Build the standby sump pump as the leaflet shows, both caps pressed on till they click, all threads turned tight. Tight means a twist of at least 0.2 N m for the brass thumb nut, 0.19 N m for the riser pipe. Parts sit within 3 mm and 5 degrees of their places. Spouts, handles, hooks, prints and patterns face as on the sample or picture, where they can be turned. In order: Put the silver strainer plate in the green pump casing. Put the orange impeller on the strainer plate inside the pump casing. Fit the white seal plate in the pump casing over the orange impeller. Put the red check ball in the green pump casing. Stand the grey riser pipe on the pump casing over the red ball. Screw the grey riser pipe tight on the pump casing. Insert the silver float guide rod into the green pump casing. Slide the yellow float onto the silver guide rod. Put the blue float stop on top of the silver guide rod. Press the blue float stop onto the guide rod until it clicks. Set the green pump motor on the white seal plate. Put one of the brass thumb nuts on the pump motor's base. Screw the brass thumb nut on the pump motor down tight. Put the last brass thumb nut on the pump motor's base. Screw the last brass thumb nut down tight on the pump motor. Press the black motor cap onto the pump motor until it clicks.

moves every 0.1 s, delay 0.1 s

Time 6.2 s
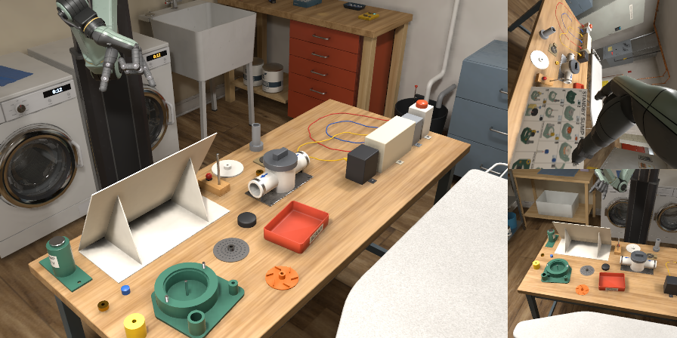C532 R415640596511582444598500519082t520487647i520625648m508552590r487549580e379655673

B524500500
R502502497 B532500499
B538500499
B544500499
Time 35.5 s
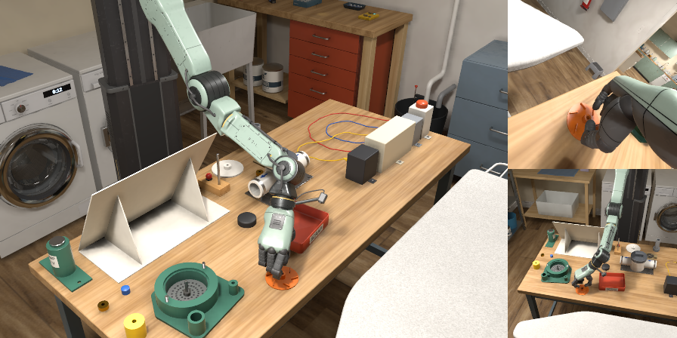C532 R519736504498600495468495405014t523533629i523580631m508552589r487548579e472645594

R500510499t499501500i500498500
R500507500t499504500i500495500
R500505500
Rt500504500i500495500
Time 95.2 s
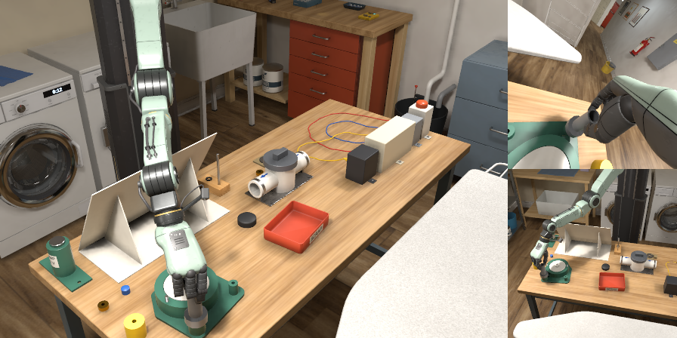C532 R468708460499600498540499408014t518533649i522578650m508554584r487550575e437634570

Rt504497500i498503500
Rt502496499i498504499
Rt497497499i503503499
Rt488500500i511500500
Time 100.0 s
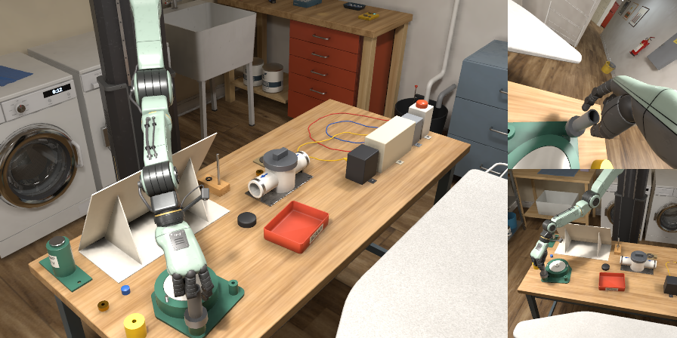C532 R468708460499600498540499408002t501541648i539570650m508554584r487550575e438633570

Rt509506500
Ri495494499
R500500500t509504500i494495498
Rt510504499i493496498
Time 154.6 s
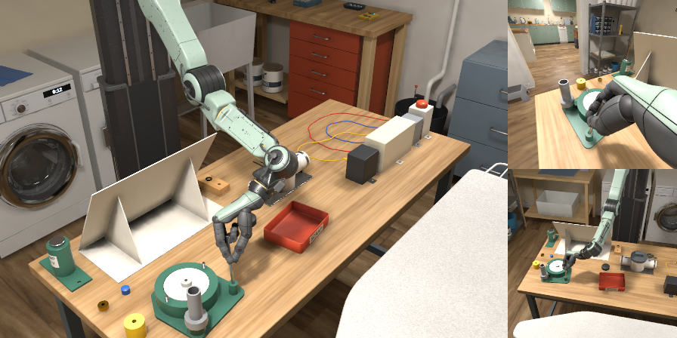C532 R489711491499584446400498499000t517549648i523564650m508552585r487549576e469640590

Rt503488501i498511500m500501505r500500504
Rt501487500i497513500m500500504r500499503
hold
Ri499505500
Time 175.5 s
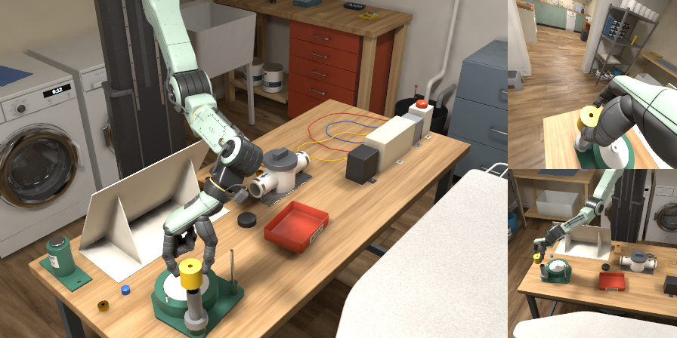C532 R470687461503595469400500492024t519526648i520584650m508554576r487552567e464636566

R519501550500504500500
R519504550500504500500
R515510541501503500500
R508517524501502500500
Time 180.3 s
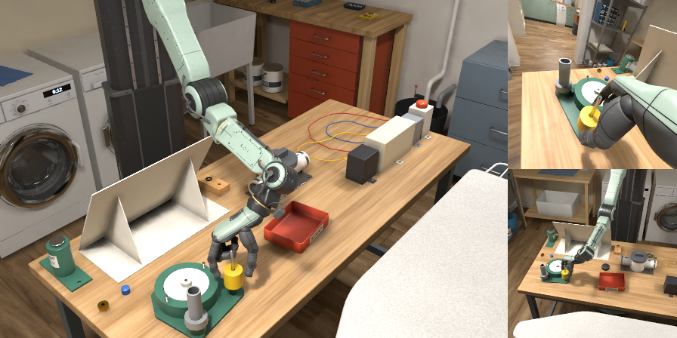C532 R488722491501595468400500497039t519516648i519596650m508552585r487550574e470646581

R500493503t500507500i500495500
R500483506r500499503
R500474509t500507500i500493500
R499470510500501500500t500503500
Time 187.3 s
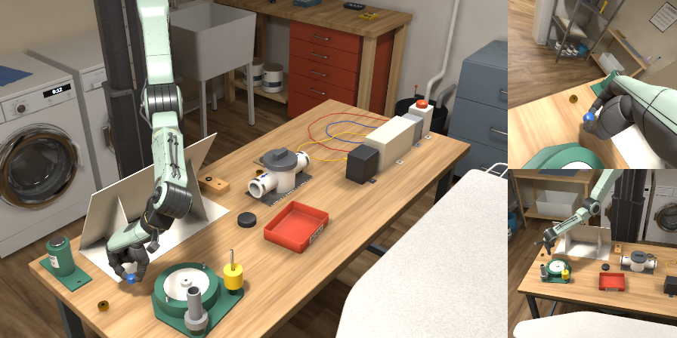C532 R433717483500600500401500516005t520540649i521575650m508554576r487551568e445642565

R541479486500483500500t501509497i501491497
R543478496500483500500t501506498i500495499
R543477504500483500500t501507498
R543478510500483500500t501508498i501492498
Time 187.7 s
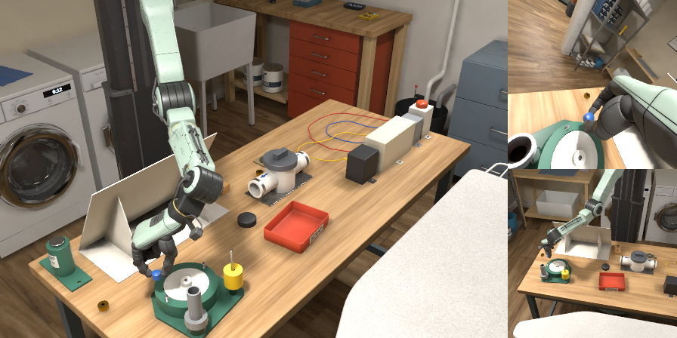C532 R451707482500600500400500490006t520540648i521576650m508554576r487551568e453643569

R544478512500483499500t501510497i501490497
R543478513500484499500t502511497i502488497
R543478513500484500500t502513496i502487496
R543479513500483500500t501514496i502486496
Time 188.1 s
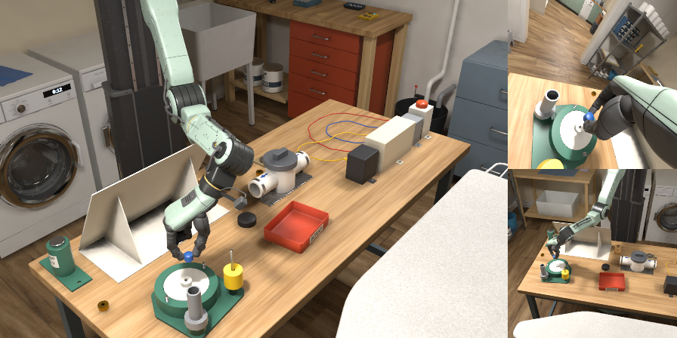C532 R468699486500600500405500469005t520540648i521575650m508554576r487551568e459648578

R542483513500484500500t501514496
R537488511500486500500
R524501507501491499500t502511497i502488497m500501499
R511512503501496499500t501510497i501490497
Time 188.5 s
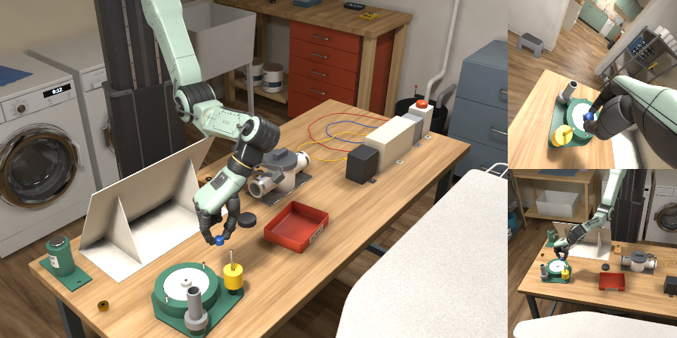C532 R484694491499600500413499450005t520540648i521575650m508554576r487551568e464649582

R503512501t501508498i501491498
Rt501505499i501494499
Rm500499501
Ri501494498
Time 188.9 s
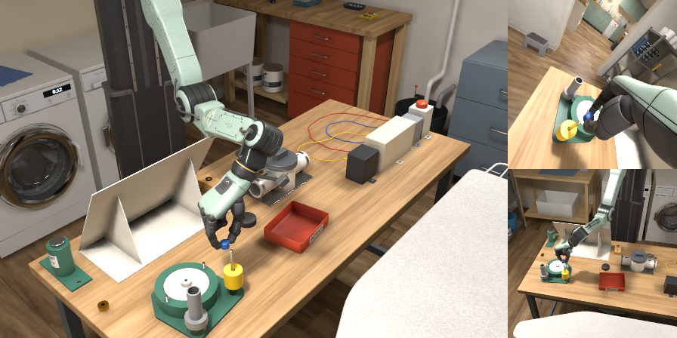C532 R484697491500600500414500449007t520539649i521576650m508554575r487551568e464650583

R501500500
R508501499499499500500
R514502499498499499500
R510502499
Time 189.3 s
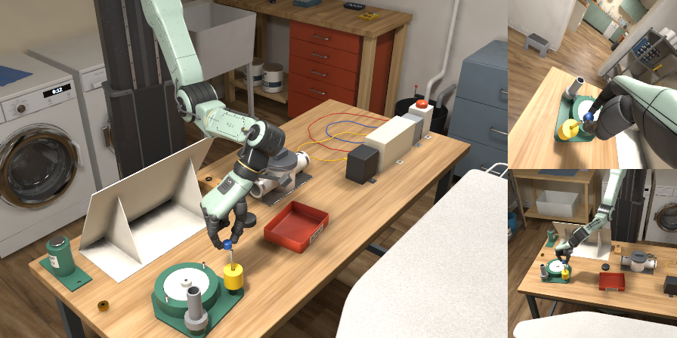C532 R488697491500600499414500448006t520539649i521575650m508554576r487551568e465649583

hold
hold
hold
hold
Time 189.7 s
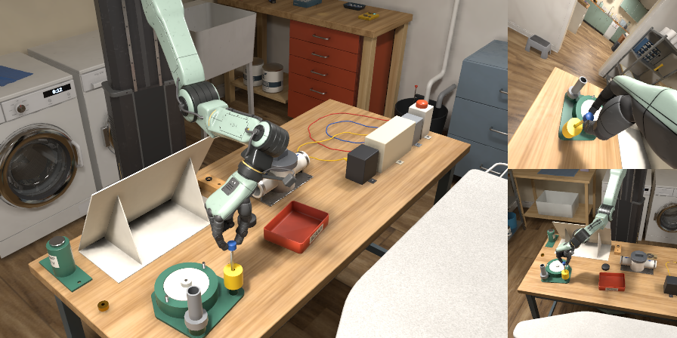C532 R488698491501600498414500448006t520539649i521575650m508554576r487551568e465649583

hold
R501502501
R500504501
R500506500
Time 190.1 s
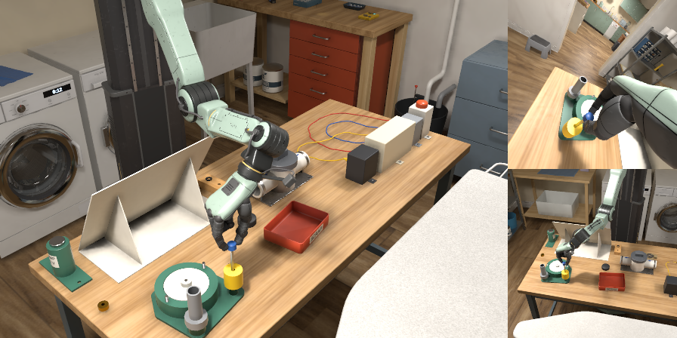C532 R489699491501600499414500448006t520539649i521575650m508554576r487551568e465649583

R500506500
R500505500
R500505500
R500506500500501501500
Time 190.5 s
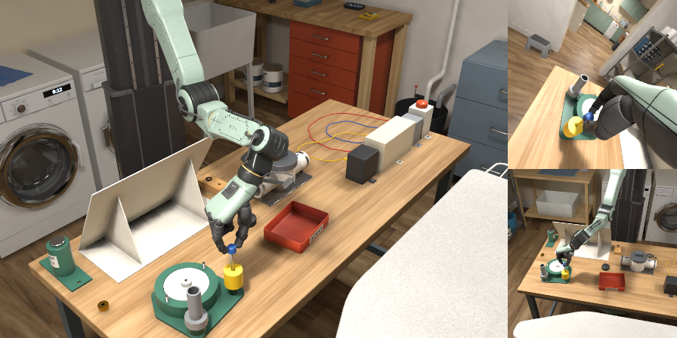C532 R488701491501600499414500448006t520539649i521575650m508554576r487551568e465649583

R500505500
R500502500500500500500t500507498
Rt500509498i501492498
Rt500510497i501491497
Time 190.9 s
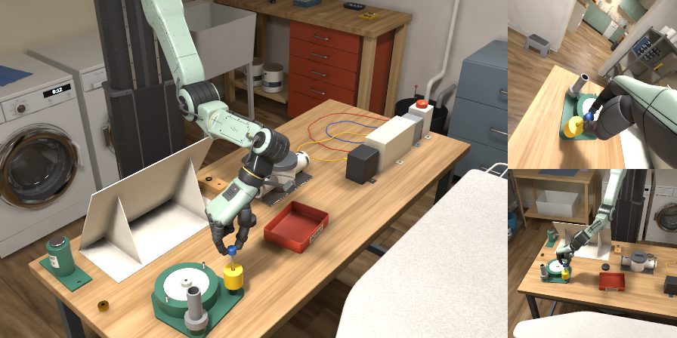C532 R488702491500600498414499449006t520539649i521575650m508554576r487551568e465649583

Rt501512497i502489497
Rt501506499i501494499
R500500500t501500500i500499500
Rt500499500i499501500
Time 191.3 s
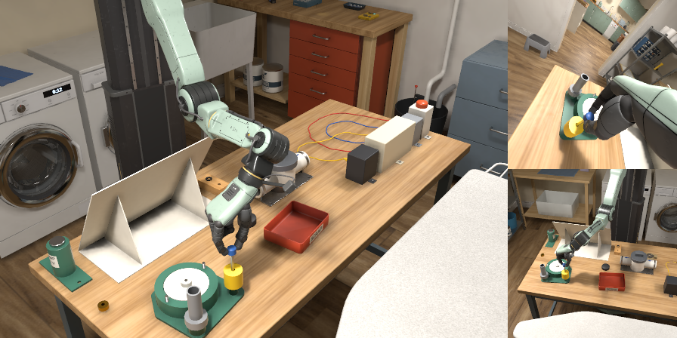C532 R488702491500600498414499449006t520539649i521576650m508554576r487551568e465649583

R500500500t500499500i500501500
Rt500499500i500501500
Rt500499500i500501500
Rt500495500i499505500
Rt500491500i499507500m500500502r500498505
Rm500499509r500497508
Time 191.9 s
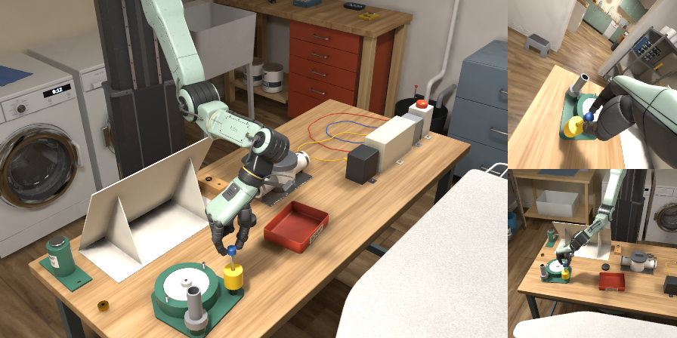C532 R488702491500600499414499449015t520534649i520581650m508554577r487551569e465649583

R500497500i500503500m500499510r500498509
R500488500m500499509r500499507
R500481500i500499500m500500505
R500481500
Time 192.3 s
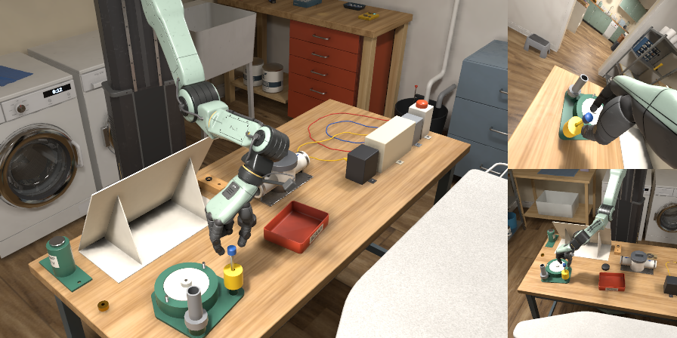C532 R488697491500600498414499449020t520529649i520584650m508552587r487548578e465649583

R500485500m500500502r500500501
R500492500
hold
R500500500
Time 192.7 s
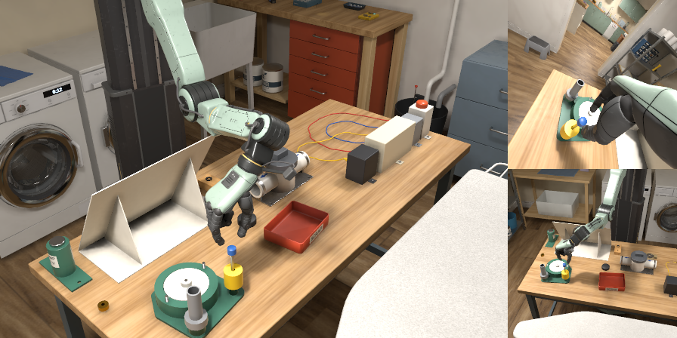C532 R488693491500600499414499449020t520529649i520584650m508552589r487548579e466648582

hold
Rt501501500i500502500
Rt525506500i500514501m499501510r500500504
Rt551533488i500549494m497522546r499502527
Rt560557469i510574476m495578559r495541560
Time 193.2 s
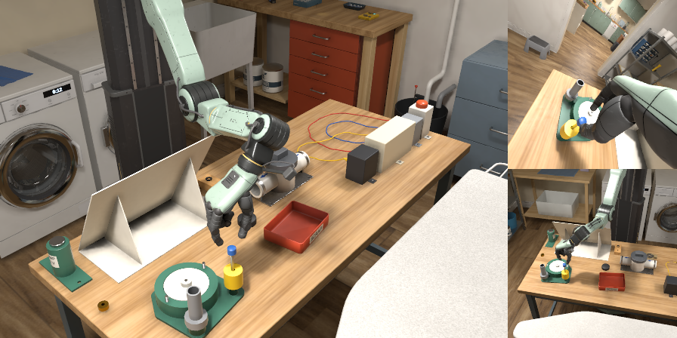C532 R488693491500600499414499449022t544536649i520601651m507553605r487547587e466648582

Rt538574451i513568467m496617530r492603548
Rt501568449i510537476m500610487r492622507
Rt486544466i507513489
Rt487520484i503505496m502513490r499527484
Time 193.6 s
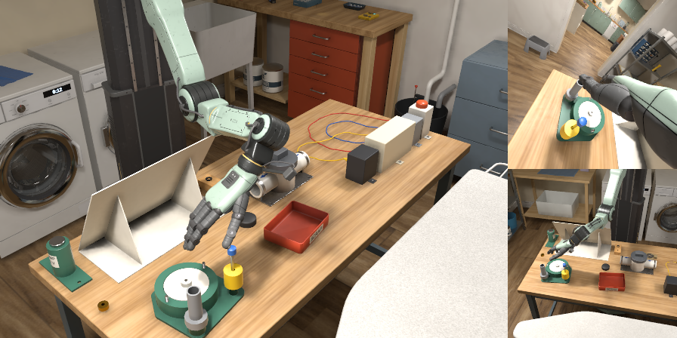C532 R488693491500600499414499449035t577618592i532667621m505678628r478666624e466648582

Rt495499501i497486513m500485512r500498502
Rt495480513i489449531m499432525r502462522
Rt485462517i489410532m501389494r505406510
Rt470449509i495408515m503396455r508389464
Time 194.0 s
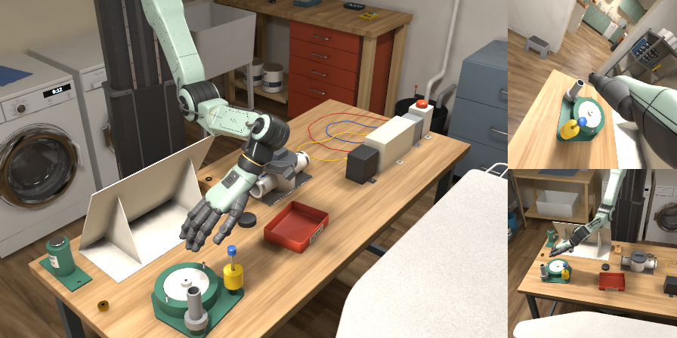C532 R488693491500600499414500449000t566605602i523622650m504612650r479627642e466648582

Rt464451496i499441501m503441446r507420442
Rt471464493i501476497
Rt485484494m501497490
Rt494496497i500497499m500499493r500499493
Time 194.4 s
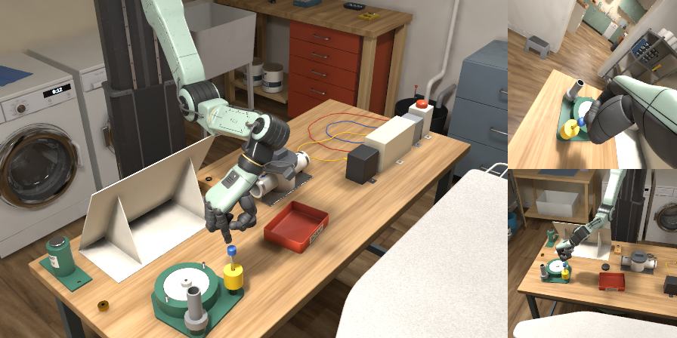C532 R488693491500600499414499449000t530555599i523563651m508552595r486548585e466648582

R500500500499500501500t498499498i500496499m500500494r500501495
R500501501498500503500t498498498i500495499r500501496
R501502501497500506500i501496499
R502502502496500508500
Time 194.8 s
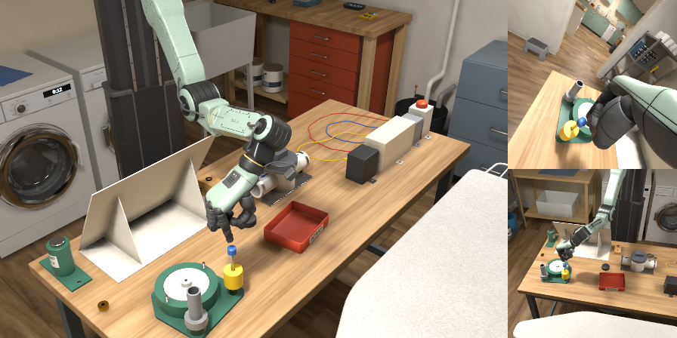C532 R488694491495600496414494449000t528553597i523559649m508553590r486548580e467649583

R501503502496500509500
R500507502497500507500
R500508500498500504500
R500505500
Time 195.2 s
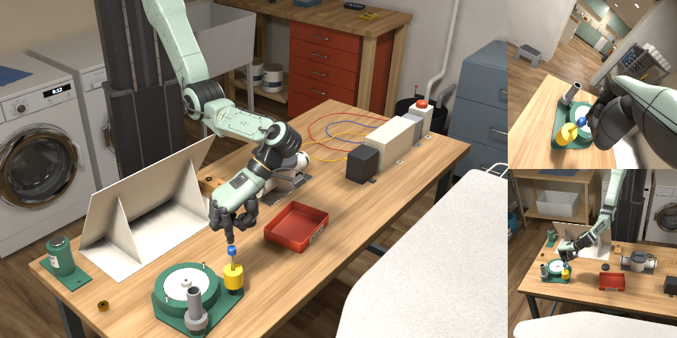C532 R488696491485598491415483449000t528553597i523558649m508553590r486548580e469648584

hold
hold
R500503500
R500507500
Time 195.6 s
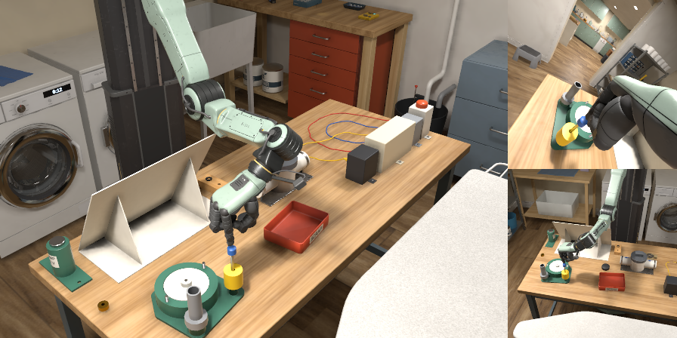C532 R488697491485598491415483449000t528553597i523558649m508553590r486548580e469648584

R499509500
R499508500
R500507500
Ri500499500
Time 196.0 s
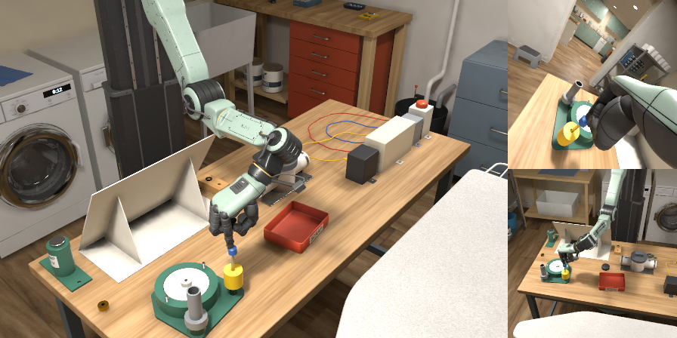C532 R488698491485598491415482450000t528553597i523558649m508553590r486548580e469648584

hold
Ri500499499
hold
R500510501
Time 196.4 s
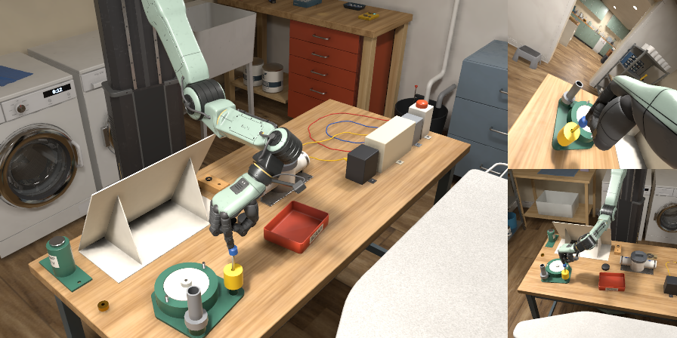C532 R488699491485598490415482450000t528553597i523558649m508553590r486548580e469648584

R500513501i499503501
Ri500498500
R501512502i499504502
Ri499501500
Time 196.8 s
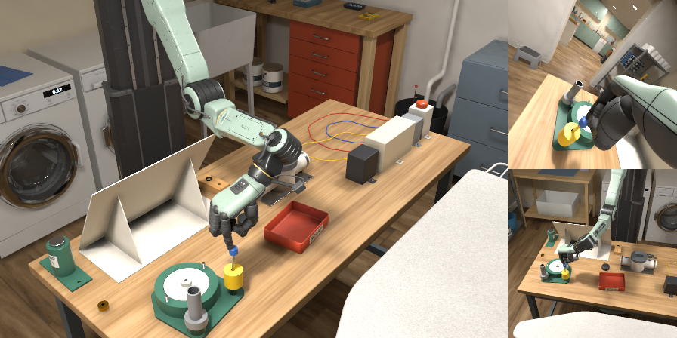C532 R488699491485598490415482450000t528553597i523558649m508553590r486548580e469648584

Ri500498499
Ri500497499
R500516501i500499500
R500519502
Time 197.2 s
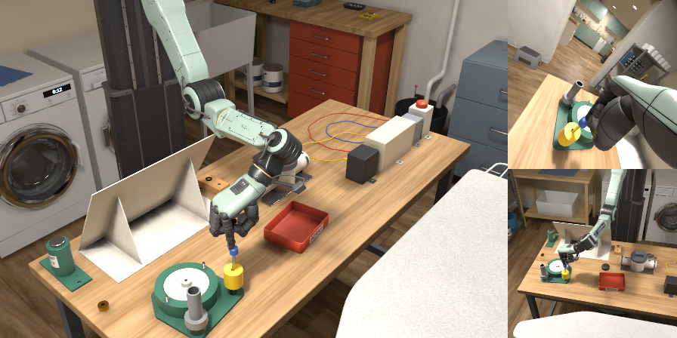C532 R488699491485598490415482450000t528552597i523556649m508553590r486548580e469648584

hold
R501519502
hold
hold
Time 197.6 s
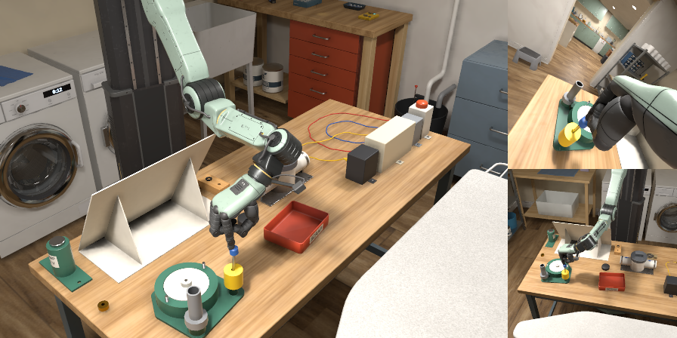C532 R488699491485598489415482450000t528552597i523556649m508553590r486548580e469648584

R500523503i500501500
R500526503
R500527503
Ri499502501
Ri499503501
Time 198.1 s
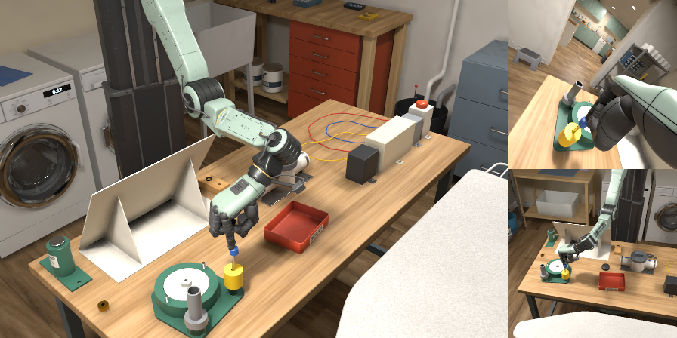C532 R488699491486598488415482450000t528552597i523556648m508553590r486548580e469648584

hold
Ri499503501
R499528503
R499529503i499503501
R499530503
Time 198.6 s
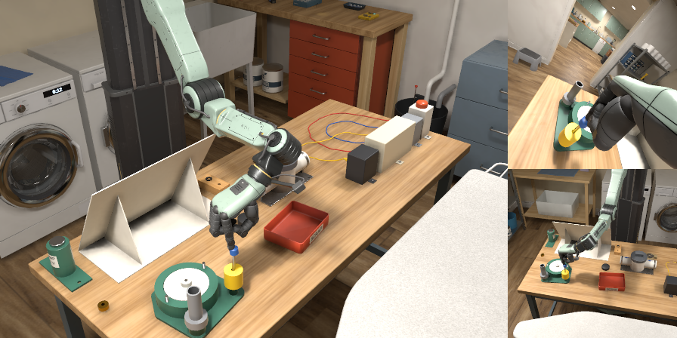C532 R488699491486598488415482451000t528553597i523556649m508553590r486548580e469648584

Ri499504501
hold
hold
R500521503i499505502
R500513503
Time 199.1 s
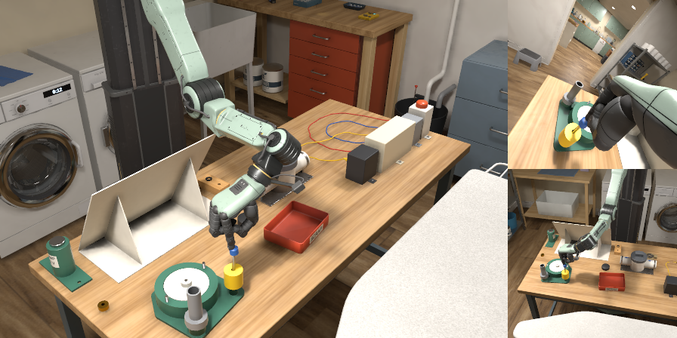C532 R488699491486598489415482450000t528552597i523557649m508553590r486548580e469648584

R500506501i499505502
R500499501
R500494501i499502501
R500492500
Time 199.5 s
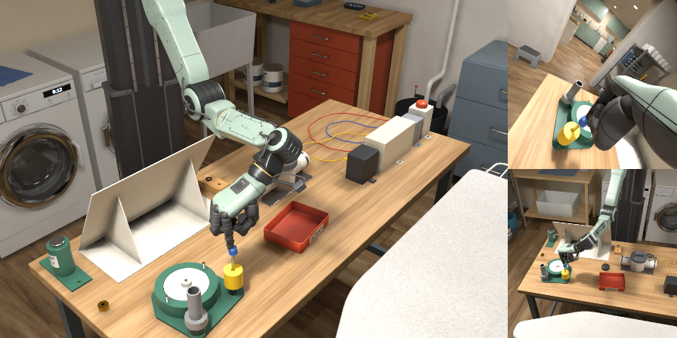C532 R488697491485598491415483449000t528553596i523560650m508553590r486548580e469649584

R500493500i500499500
Ri500498499
Ri500497499
hold
